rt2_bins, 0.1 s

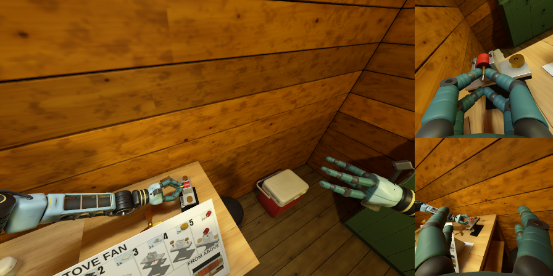R 438 -327 370, 60 80 -7, 73 -58 -37, 112, tips 19 -66 131, 19 66 131, -19 66 131, -19 -66 131. L 508 163 122, 54 -77 -33, -80 -34 -50, 1, tips 19 8 130, 19 -10 131, -19 -5 130, -19 5 130. Base. Camera 139 6 712, 78 5 -62, 7 -100 0

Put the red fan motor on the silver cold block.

0 128 128 128 128 128 128 0 128 128 128 128 128 128 128 128 128 128 128 128 128 128 127 128 128 128 255 128 128 128 128 128 128 128 128 128 128 128 128 128 128 128
